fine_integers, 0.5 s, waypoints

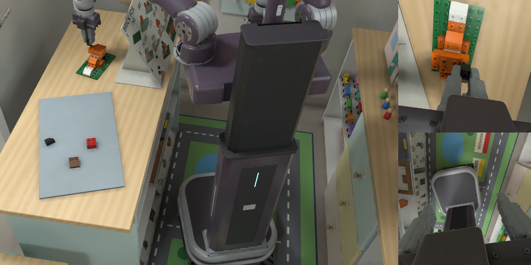R 329 -119 958, 0 0 -100, 0 -100 0, 94. L 465 525 894, 0 0 -100, 52 85 0, 14. Base. Camera -1070 444 2065, 64 -17 -75, -18 -98 6
32895,-11950,95827,31398,1,-29,9400,46503,52489,89362,8554,30199,27,1429,0,0,0

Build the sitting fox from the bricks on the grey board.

32888,-11941,95828,31392,1,-40,9400,46373,52386,87924,8567,30197,20,39,1,-4,-2
